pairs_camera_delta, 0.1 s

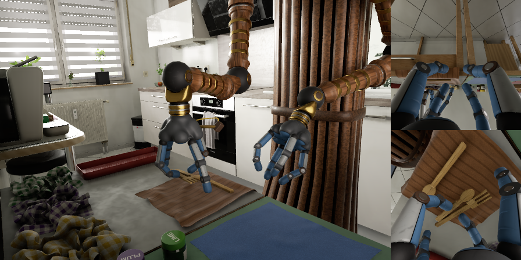R -34 130 781, 5 97 22, -84 16 -52, 27, tips 0 -24 163, 121 0 174, 0 23 164, -121 0 174. L 229 128 799, -52 81 -25, 85 50 -17, 56, tips 0 38 179, 38 0 179, 0 -38 179, -37 0 179. Base. Camera 1100, -5 -97 -22

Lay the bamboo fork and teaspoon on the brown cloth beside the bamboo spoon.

R: position x=+18 y=-1 z=+1 rotation rx=+0.1 ry=-0.9 rz=-0.7 grip=-15 thumb thumb_x=+0 thumb_y=+3 thumb_z=-3 index index_x=+0 index_y=+0 index_z=+0 middle middle_x=+0 middle_y=-6 middle_z=-4 ring ring_x=+0 ring_y=+0 ring_z=-1 | L: position x=+0 y=+0 z=+0 grip=+1 thumb thumb_x=+0 thumb_y=+0 thumb_z=+0 index index_x=+0 index_y=+0 index_z=+0 middle middle_x=-1 middle_y=+0 middle_z=+0 ring ring_x=+0 ring_y=+0 ring_z=+0 | base forward=+0 left=+0 turn_left=+0.0
